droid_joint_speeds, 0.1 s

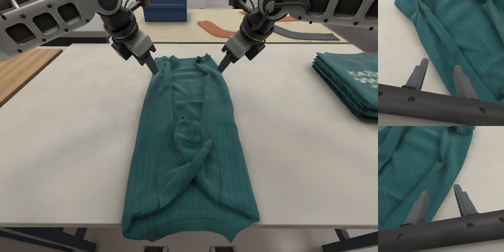R joints 107 34 -106 86 -89 56 7, 596 -114 905, 46 25 -85, 70 -70 18, 47. L joints 89 33 -78 85 76 -77 7, 586 121 903, 41 -19 -89, -67 -73 -15, 47. Torso joints 282. Base. Head 0 48. Camera 119 0 1154, 67 0 -74, 0 -100 0

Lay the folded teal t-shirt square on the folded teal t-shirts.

[0.24, 0.17, -0.15, 0.41, 0.30, 0.24, -0.38, 0.56, 0.03, 0.18, 0.02, 0.42, 0.25, -0.27, -0.32, 0.56, 0.009, 0.000, 0.000, 0.00, 0.00, 0.00]
